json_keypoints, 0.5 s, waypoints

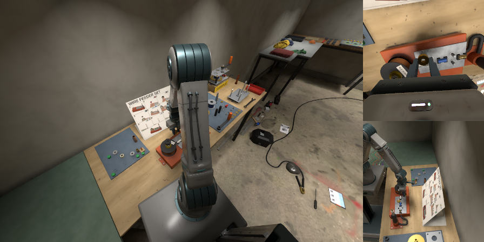R 431 -130 125, 0 0 -100, 7 -100 0, 27. Base. Camera -9 107 765, 57 -36 -73, -54 -84 0
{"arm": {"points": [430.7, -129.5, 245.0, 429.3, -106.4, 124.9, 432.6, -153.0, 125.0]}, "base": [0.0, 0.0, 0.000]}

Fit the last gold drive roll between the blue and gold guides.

{"arm": {"points": [394.9, -228.5, 242.8, 391.5, -211.9, 122.8, 398.0, -246.1, 122.9]}}
